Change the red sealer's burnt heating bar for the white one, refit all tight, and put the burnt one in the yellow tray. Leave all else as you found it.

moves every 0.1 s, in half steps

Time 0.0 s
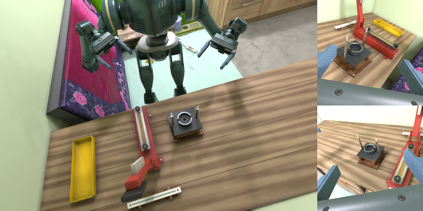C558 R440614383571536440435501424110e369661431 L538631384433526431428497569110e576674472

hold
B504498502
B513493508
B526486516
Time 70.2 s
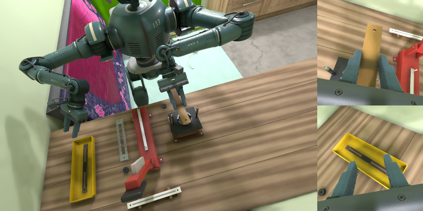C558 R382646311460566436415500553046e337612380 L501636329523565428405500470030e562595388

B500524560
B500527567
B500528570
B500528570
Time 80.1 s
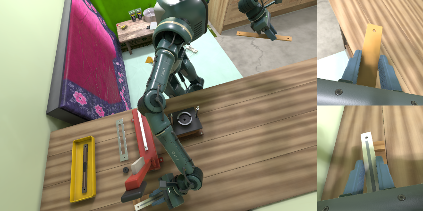C558 R467683249424557469463500593021e475616324 L621636419570565472463500407030e613595503

R603478512501468498500
R604478510501468498500
R606480512501466498500
R605480513501466498500
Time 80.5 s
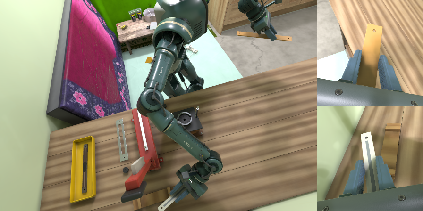C558 R492677252436558450438500579021e475615324 L621636419570565472463500407030e613595503

R605478516501466498500
R602476522501466498500
R599474529503466497500
R598472537503464497500
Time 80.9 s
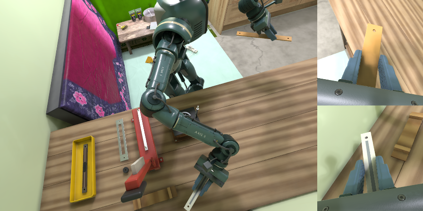C558 R515672257452559435420500560021e477615323 L621636419570565472463500407030e613595503

R593470543504464498500
R589468547504464498500
R582468555504464498500
R577468561505466497500
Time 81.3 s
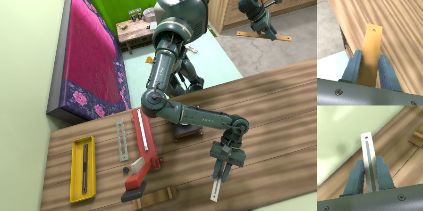C558 R534665268472562426407500535021e478615323 L621636419570565472463500407030e613595503

R572466567507466498500
R568464571508464499500
R563464577508466499500
R557464584507466498500
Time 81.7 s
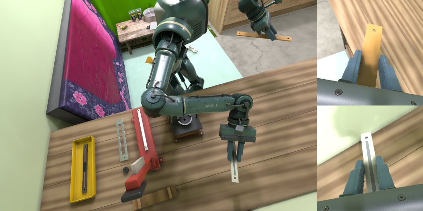C558 R549657284493566425400500510021e478614323 L621636419570565472463500407030e613595503

R553462585507466501500
R549462587507468501500e517490496 Le498500499
R551464588508468499500
R551462588510468501500
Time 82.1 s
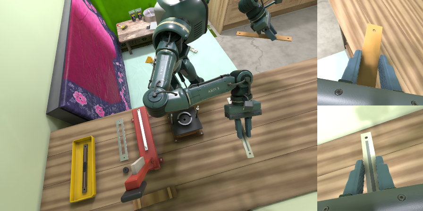C558 R559649301509569428401500487021e482612322 L621636419570565472463500407030e613595503

R548464589509468502500
R549462590507468504500
R549462590507468504500
R548462589509466502500
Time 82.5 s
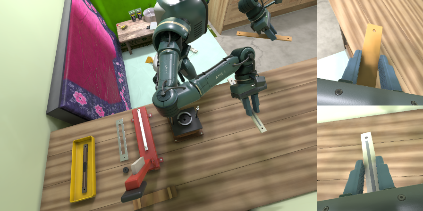C558 R570641321525573437407500463021e492610321 L621636419570565472463500407030e613595503

R545464586507468504500e555478500
R543466582506470502500
R535472567504476501500
R523480546503484503500
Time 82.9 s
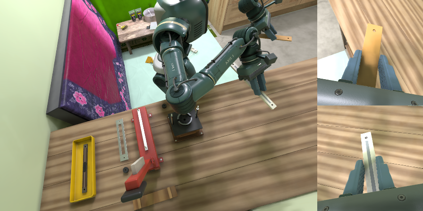C558 R580633340538577448419500441021e503606321 L621636419570565472463500407030e613595503

R512490523503492503500
hold
hold
hold
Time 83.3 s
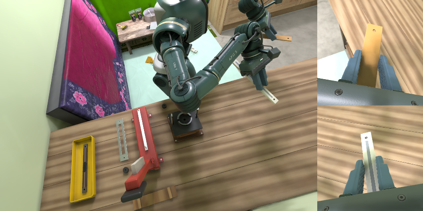C558 R581632343538578451421500438021e506606322 L621636419570565472463500407030e613595503

hold
B500500499
B498498492
B493494479
B488490463
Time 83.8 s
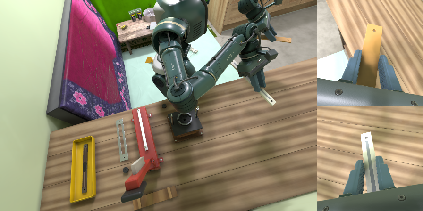C558 R577632341537578449419499441021e500606321 L619636416569566470461500408030e613595499

B485487450
B482486440
B479484433
B478483430
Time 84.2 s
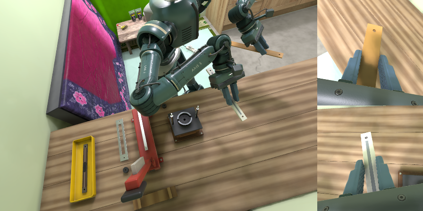C558 R546632327528578444410500456021e467606321 L601636393563565459445500416030e609595477

B478483429
B480484434
B482486441
B485488451
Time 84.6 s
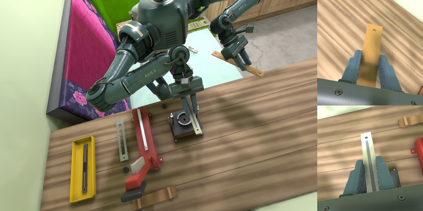C558 R512632319517578440404500473021e430606329 L577636374555565448431500428030e600595453

B489491463
B494495478
B498498491
B500496490
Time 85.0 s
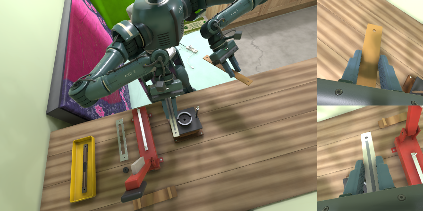C558 R493632318511578438402500482021e416606334 L563636366549565443424500435030e595595444

B500490477
B499484461
B497479447
B496476438
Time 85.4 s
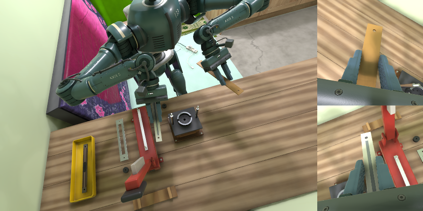C558 R474632313504578438400500493021e399606337 L549636354543565438418500443030e589595428

B496474431
B496473429
B496473430
B497474435
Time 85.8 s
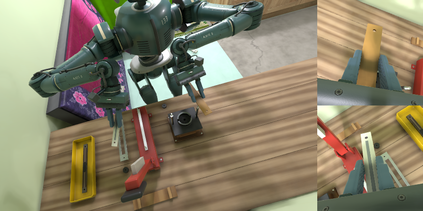C558 R434632311491578438401500514021e366606351 L516636335529565430408500462030e571595399

B497477442
B498482453
B499488466
B499493482
